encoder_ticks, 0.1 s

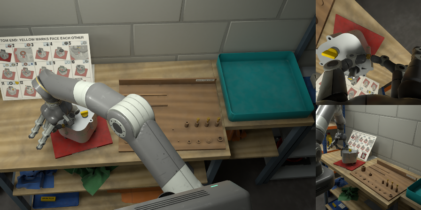R joints -30 51 11 70 -30 71 -95, 612 403 167, 0 0 -100, -46 89 0, 10, tips 0 -18 158, 30 120 160, 0 16 160, -30 120 161. Torso joints 865. Base. Camera -160 240 1441, 52 -15 -84, -21 -98 4
1707,2627,2172,2841,1712,2855,963,10,0,-18,158,30,120,160,0,16,160,-30,120,161,865,0,0,2048

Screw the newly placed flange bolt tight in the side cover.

1707,2627,2173,2840,1710,2856,957,1,0,-14,158,30,124,156,0,11,160,-30,124,157,865,0,0,2048
